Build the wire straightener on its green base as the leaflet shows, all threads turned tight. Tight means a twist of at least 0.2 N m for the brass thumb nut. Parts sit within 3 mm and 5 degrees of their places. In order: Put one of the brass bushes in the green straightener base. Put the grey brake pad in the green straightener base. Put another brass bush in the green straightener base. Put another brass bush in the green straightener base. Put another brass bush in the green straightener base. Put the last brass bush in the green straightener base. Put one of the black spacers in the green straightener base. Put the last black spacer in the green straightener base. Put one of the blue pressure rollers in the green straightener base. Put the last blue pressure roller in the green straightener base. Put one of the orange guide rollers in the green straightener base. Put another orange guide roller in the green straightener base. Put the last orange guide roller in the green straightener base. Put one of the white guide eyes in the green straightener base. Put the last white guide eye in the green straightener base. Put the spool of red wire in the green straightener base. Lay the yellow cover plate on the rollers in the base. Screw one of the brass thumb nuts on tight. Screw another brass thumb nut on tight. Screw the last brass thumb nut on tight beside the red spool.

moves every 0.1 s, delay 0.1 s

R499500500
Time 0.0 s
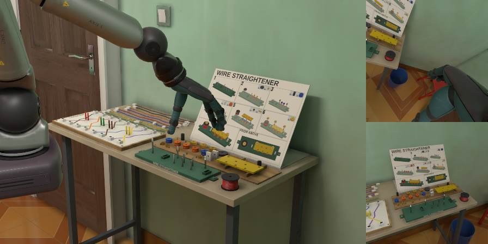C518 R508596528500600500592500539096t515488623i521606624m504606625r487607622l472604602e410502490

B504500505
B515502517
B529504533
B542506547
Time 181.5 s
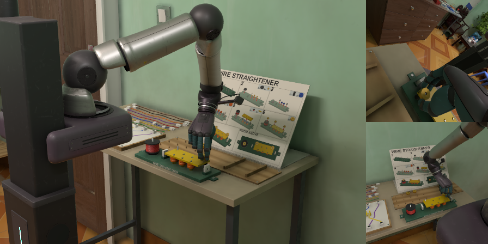C518 R519649620500600500470500404022t515528624i524564625m506565626r490540566l479539560e515539583

Rt499500500i500495500m500500499
Rt500503499i499499499m500496498
Rt500508498i499497499m500493499r500500499l500500498
R499499500500503500500t501510497i499496498m500493498r500500497
R499499499500521500500l500500497e505508491
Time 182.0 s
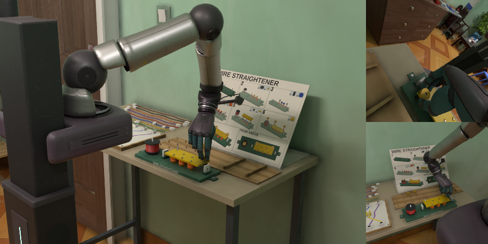C518 R519649620500600500470500404019t515529624i524563626m507564626r490540565l479539559e515539583

R499500499500543500500r500500497
R499500499500562500500r500500497l501500498
R499499499501571500500m499494498l501501498
R499499499501574500500r500500497l501501498
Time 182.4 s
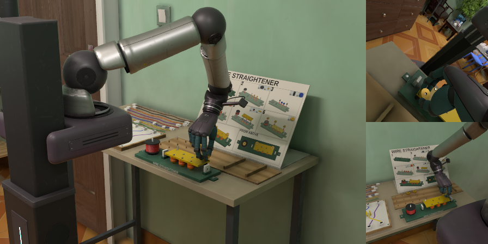C518 R519649619500600500431500427018t516529624i524562625m507564626r491540561l479540556e518542576

R499499499501575500500l500500498
R499499499500575501500r499500497l500500498
R499499499500576501500
R499499499500576501500r500501498l500501498
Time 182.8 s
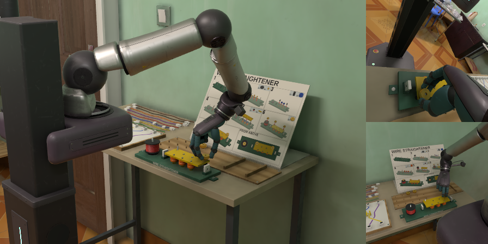C518 R518649619500600500400500501018t516529624i524562625m506563626r490540558l479540553e519540560

R499499499500576500500
R499499499501575500500t500511497i499496499m500493498
R499499499501575500500t501512497i499495499r499501499l500501499
R499499500501576500500t501513497
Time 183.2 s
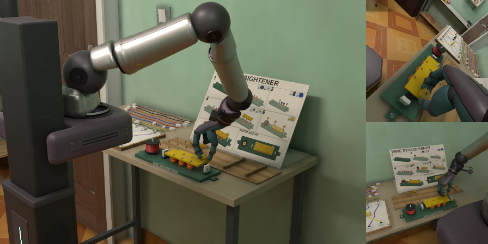C518 R518649619500600500433500574018t515529624i524561625m506563626r491541557l479541552e515533544

R499499500500576500500r499502499
R499499500500576500500
R499499500500575499500
R499499500500575499500
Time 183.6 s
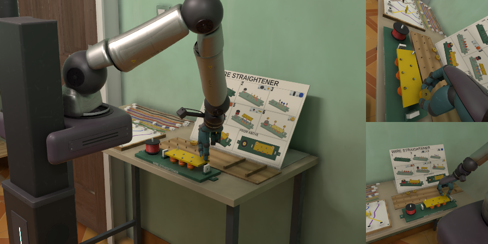C518 R518649620499600500510500599018t515528624i524561625m507563626r490543556l478542551e511528539

R499499499500575499500e511510522
R499500499499575499500e517518534
R499500499499575499500
R499500499498575499500e520528552
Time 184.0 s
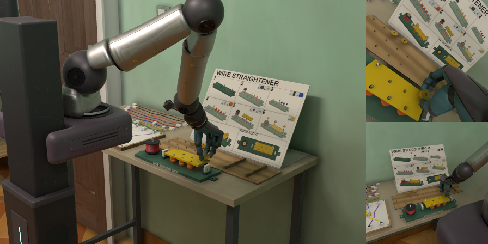C518 R518649620499600501580500560018t515528624i524561625m507563626r490543556l478542551e515532547

R499499499498575499500
R498499500498575500500
R498500500499575500500e511535547
R498500500499575500500
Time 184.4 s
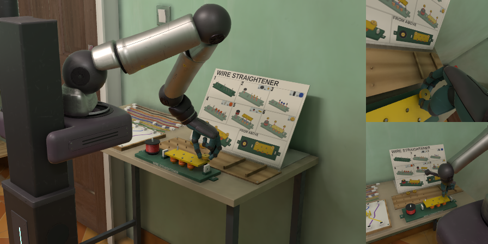C518 R519649620500600501598501481018t515528624i524561625m507563626r490543556l478542551e519541563

R498500500499576500500
R498500500499576500500e506535523
R499500500499576501500t503514496m499493497
R499500500499575501500
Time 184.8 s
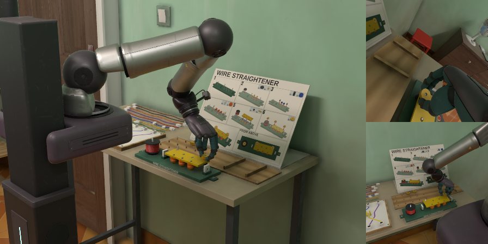C518 R519650620501600501552500415018t515529624i524561625m507563626r490543556l478542551e521552571

R499500500500575501500e505528496
R499499500500575500500
R499499499500575500500
R499500499500575500500e504520467
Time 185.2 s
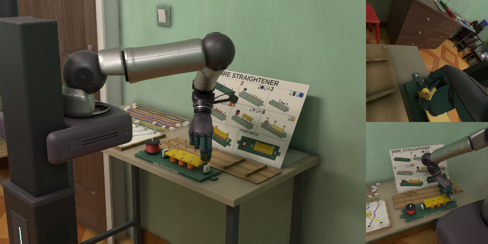C518 R519650620500600500472500404018t516530624i524562625m506564626r490543556l478542551e523559568

R499500499500576501500t501511497
R499499499500576501500t500508498i499496499m500494498
R499499499500576501500t500509498
R499499499500575500500t500511497i499495498m500493497e494507437
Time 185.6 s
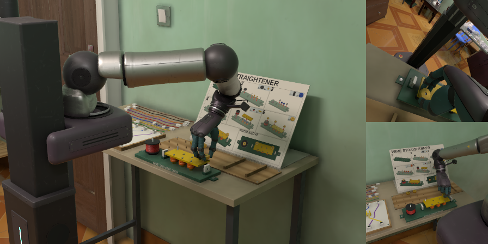C518 R518650619500600500410500455018t516529624i524562625m506563626r490543556l478542551e524564554

R499499499500575500500t500510498i499496499m500494498
R499499499501576500500t500511497i499495499m500493498
R499499500501576500500t501513496m500492497
R499500500501576500500i499495498
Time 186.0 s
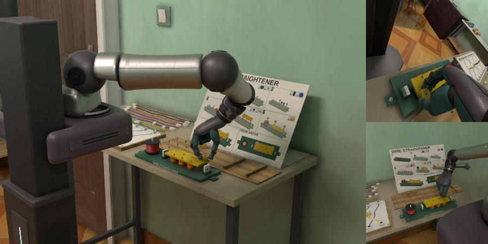C518 R518650619500600499407501536018t515529624i524562625m506564626r490543556l478542551e520563533

R499500500501575500500
R499500500501573500500t501512497
R498500500501570500500
R496500500501566500500
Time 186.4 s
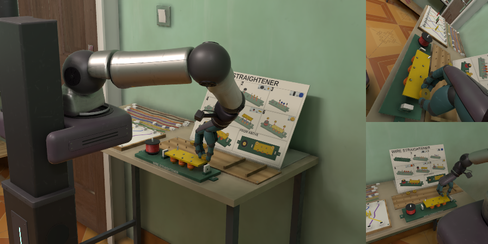C518 R518650619500600499462501593018t516529624i524562625m507563626r490543556l478542551e514549524

R496500500501563500500e484396596
R498499500501558500500e480411612
R501497498501542498500
R503497497t504514496i500500501
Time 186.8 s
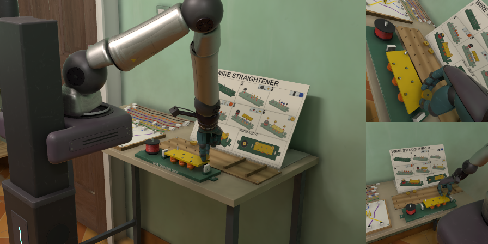C518 R517650620497600500528501596017t513529624i523558624m506563625r490543556l478542551e509521551

hold
Rt502513496i499498499
Rt500511497i499496499
hold
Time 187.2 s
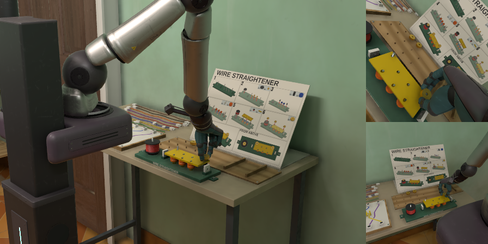C518 R518650620500600501541499591017t517530624i524561625m507564626r490543556l478542551e508518557

R500498499
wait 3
Rt499509497m499493497
Rt499503499i500499499m500497499
Rt500499500i500501500m500501500
Rt500497500i500503500m500503500
Rt500495500i500505500m500505500
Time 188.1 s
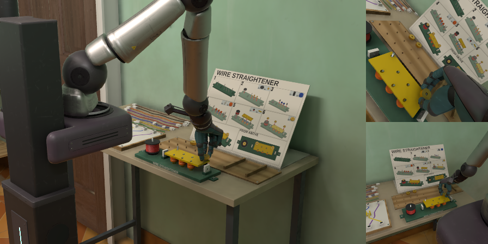C518 R518650620500600501541500591020t517529624i524562626m507566626r490543556l478542551e507518557

Rt499489500i500512500m500509499r500499502l500500502
Rt499493500m500507499r500498506l501498505
Rt499496500i500506500m500503499r500499504l500499503
Rl501498505
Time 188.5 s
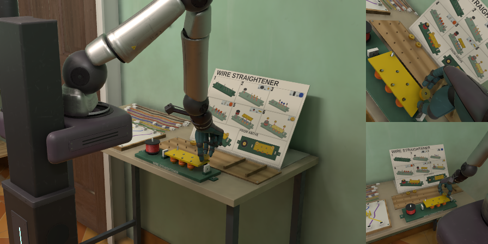C518 R518650620500600500541500591038t516520624i524574626m506574625r490541560l478541554e507518557

Ri500499500r500498504
R499500500500498500500
R498500500500483501500l500500502
R497501500500465501500r500500502
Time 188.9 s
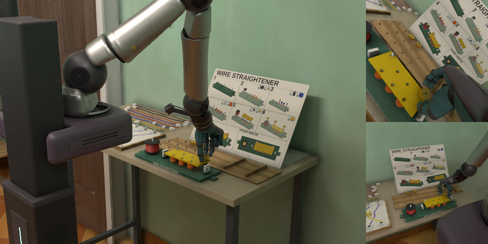C518 R518650620500600500540500592038t516520624i524573626m506574625r490539564l479539558e508519555

R499500499500451500500e517578395
R504498497500443498500t499500500r500501501
R507496496501439498500r500501501e510604426
R505497496501434499500e511592464
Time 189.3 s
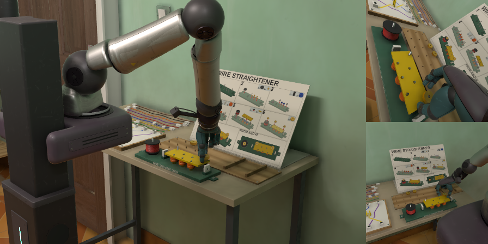C518 R517650620499600499489501599040t515520624i523576626m506574625r490540565l478539559e514544526

R501497497501430500500e515570502
R497498497501426502500i501492499
R493498496500423502500i504489498
R491498493499421503500i507487498
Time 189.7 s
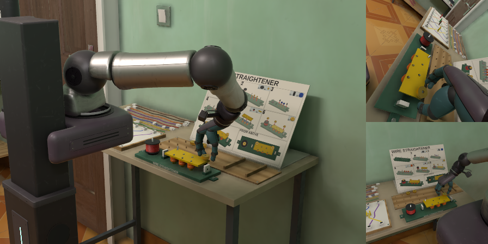C518 R521650622503600501426502567043t515520624i516582626m506574625r490540566l478539559e519563530

R488499490497420503500i509486498
R498498499499422501500i501499500
R499500503499422501500i500503501
R499499502499423501500i499505501
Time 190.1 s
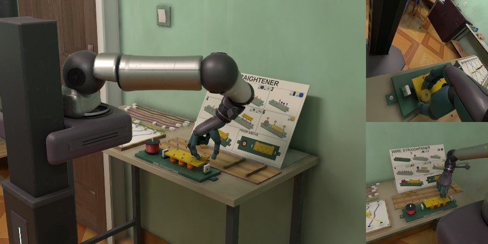C518 R518650619501600501401501488037t515520624i524570624m506573625r490540566l478539559e523565550

R499499501499423500500
R499498501499423500500
R499499501499423499500
R499499501498424499500
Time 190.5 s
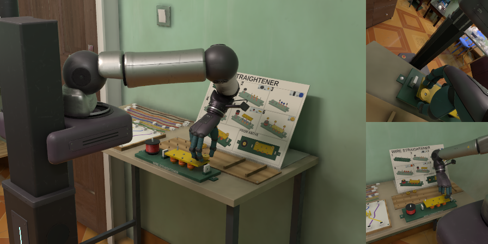C518 R518650619500600501451501413038t515520624i523574625m506573625r490540566l478539559e523561566

R499499501499424499500
R499498501499424500500e495476513
R499498500499424500500
R499499500499424500500
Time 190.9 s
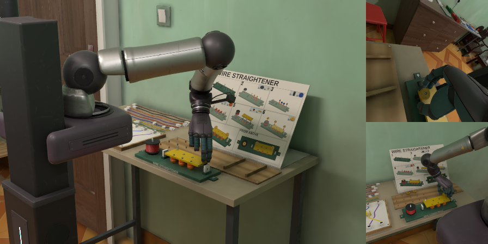C518 R518650620500600501522501402038t515520624i523574625m506573625r490540566l478539559e522553571

R498499500499424499500
R498499500500424499500e494468478
R498499500500425500500
R498499499500425500500e491469459
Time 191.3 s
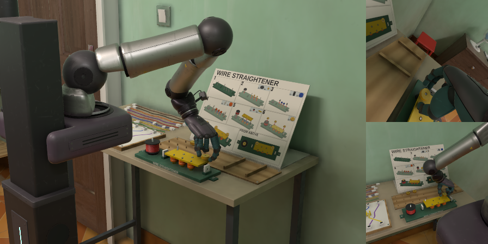C518 R519650620500600500592500460038t515520624i523574625m506573625r490540566l478539559e520543566

R498499499500425500500
R498499499500424500500e485471446
R497498499500424499500
R498499498501424499500
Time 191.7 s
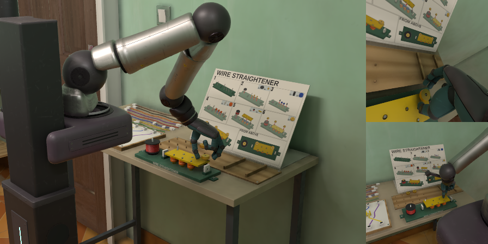C518 R519650620500600500595501530038t515520624i523574625m506573625r490540566l478539559e516533551

R498499498501424500500e483480458
R499499497500424500500
R500499496500424500500
R500499496500424500500
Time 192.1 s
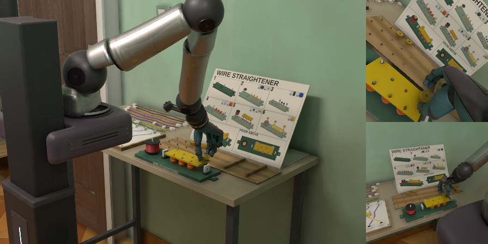C518 R518650621500600500541500591038t515520624i523574625m506573625r490540566l478539559e511528541

R501500495500425500500e507514500
R501500496500425501500e513520512
R502499497500425501500
R502499498500425501500
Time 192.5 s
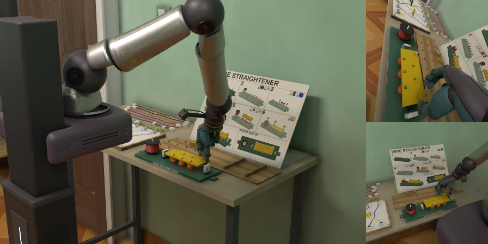C518 R518650620501600500460500592038t515520624i523574625m506573625r490540566l478539559e514532542

R502499499500425501500
R502499499499425501500
R501498500499425501500
R501498501499425500500
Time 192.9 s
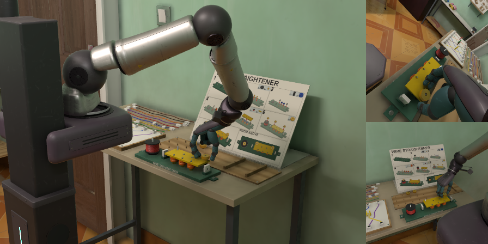C518 R518650619500600500406500533038t515520624i523574625m506573625r490540566l478539559e519540556

R501498502499425500500
R501499502499425500500
R501499502499425500500
R501499502499425500500
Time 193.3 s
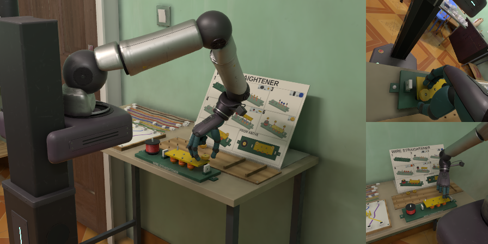C518 R518650619500600500412501453038t515520624i523574625m506573625r490540566l478539559e519542573

R500498503499428500500
R500498503499447500500
hold
hold
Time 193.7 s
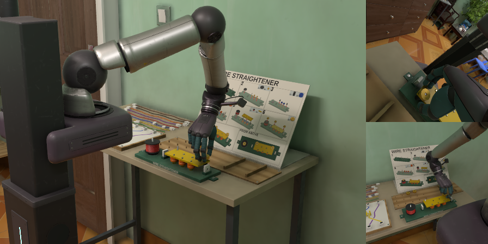C518 R518650620500600500464500407038t515520624i523574625m506573625r490540566l478539559e515540583

R500499500500496500500
hold
R499500500
R499500500
